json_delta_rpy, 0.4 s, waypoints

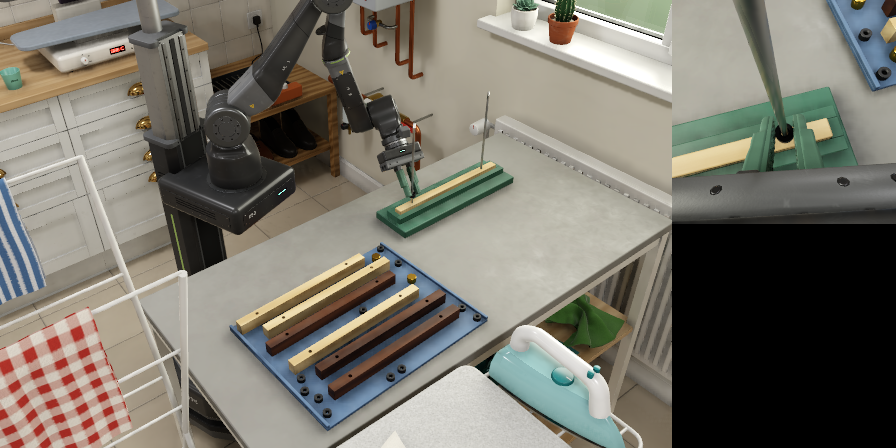R 510 191 89, 59 -32 -74, -48 -88 0, 17. Base. Camera 1261 -1156 1146, -48 64 -60, 82 57 -4

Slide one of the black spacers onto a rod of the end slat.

{"arm": {"position": {"x": -0.3, "y": -0.3, "z": -19.9}, "rotation": {"roll": -0.1, "pitch": 0.1, "yaw": 0.0}, "grip": 0.24}, "base": {"forward": -0.2, "left": 0.2, "turn_left": 0.0}}
